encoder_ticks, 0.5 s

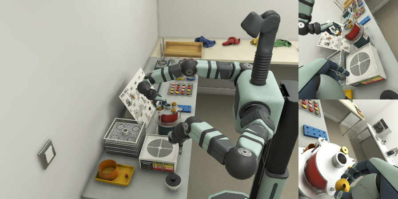R joints 103 -7 -3 39 -62 -105 -146, 530 -165 242, 0 -1 -100, -82 -57 1, 19, tips 13 22 104, 20 55 105, 5 54 105, -8 36 47. L joints 132 72 56 132 48 -13 -85, 389 198 293, 0 0 -100, -49 87 0, 41, tips 13 -2 104, 12 -76 106, 5 -37 63, -8 -34 56. Torso joints 817. Base. Camera 303 1048 1118, 19 -81 -55, -98 -20 -5
3224,1971,2008,2489,1344,853,390,19,13,22,104,20,55,105,5,54,105,-8,36,47,3550,2866,2681,3551,2598,1904,1078,41,13,-2,104,12,-76,106,5,-37,63,-8,-34,56,817,0,0,2048

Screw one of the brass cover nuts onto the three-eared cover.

3203,1969,1997,2473,1342,864,389,5,14,42,98,19,45,102,5,44,101,-8,36,47,3550,2866,2681,3551,2598,1904,1078,41,13,-2,104,13,-75,106,5,-37,63,-8,-34,55,817,0,0,2048
